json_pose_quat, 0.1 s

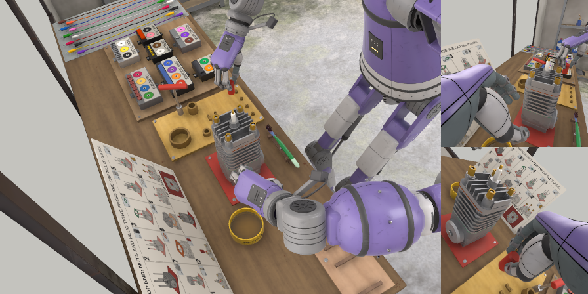R 397 -154 185, 4 1 -100, 91 42 4, 12, tips 15 33 124, 24 61 125, 6 60 125, -10 43 56. L 488 178 213, -40 -48 -78, -64 76 -13, 49, tips 15 -15 124, 24 -78 126, 6 -79 125, -10 -41 66. Base. Camera 678 537 891, -18 -57 -80, -89 43 -11
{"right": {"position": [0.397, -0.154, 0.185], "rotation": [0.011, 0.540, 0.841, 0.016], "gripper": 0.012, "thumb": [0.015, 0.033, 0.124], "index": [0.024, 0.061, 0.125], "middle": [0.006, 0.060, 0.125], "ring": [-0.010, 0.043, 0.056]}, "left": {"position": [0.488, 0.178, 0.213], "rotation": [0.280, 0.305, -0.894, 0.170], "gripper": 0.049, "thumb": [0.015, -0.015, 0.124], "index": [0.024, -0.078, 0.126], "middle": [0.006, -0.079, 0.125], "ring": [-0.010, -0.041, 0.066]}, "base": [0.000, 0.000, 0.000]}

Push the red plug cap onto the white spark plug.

{"right": {"position": [0.417, -0.109, 0.224], "rotation": [0.010, 0.518, 0.855, 0.018], "gripper": 0.000, "thumb": [0.017, 0.049, 0.118], "index": [0.023, 0.053, 0.122], "middle": [0.006, 0.052, 0.121]}, "left": {"thumb": [0.015, -0.014, 0.124], "middle": [0.006, -0.079, 0.126], "ring": [-0.010, -0.041, 0.065]}}
